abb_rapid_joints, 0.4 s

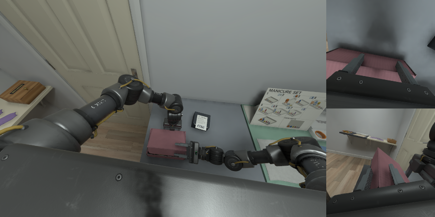R joints 46 40 -126 105 27 18 -170, 284 -45 148, 5 99 -15, 90 2 43, 47. L joints 70 -5 -115 75 -62 -13 -7, 438 -7 69, 0 0 -100, 3 -100 0, 90. Torso joints 917. Base. Head 8 56. Camera 120 10 801, 55 8 -83, 14 -99 0
T_ROB_R: MoveAbsJ [46.4,39.8,-125.9,104.9,27.2,18.4,-170.1], vmax, fine, tool0;
T_ROB_R: g_MoveTo 46.7;
T_ROB_L: MoveAbsJ [70.3,-5.1,-115.3,74.9,-62.4,-13.3,-7.2], vmax, fine, tool0;
T_ROB_L: g_MoveTo 90.2;
Set_torso [917.3];
Set_base [0.0,0.0,0.0];
Set_head [8.1,56.1];

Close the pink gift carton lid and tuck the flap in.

T_ROB_R: MoveAbsJ [50.3,32.5,-141.7,99.9,45.0,17.0,-172.5], vmax, fine, tool0;
T_ROB_R: g_MoveTo 46.3;
T_ROB_L: MoveAbsJ [70.3,-5.3,-115.4,74.8,-62.5,-13.0,-7.5], vmax, fine, tool0;
Set_base [0.1,0.0,0.0];
Set_head [8.0,56.1];
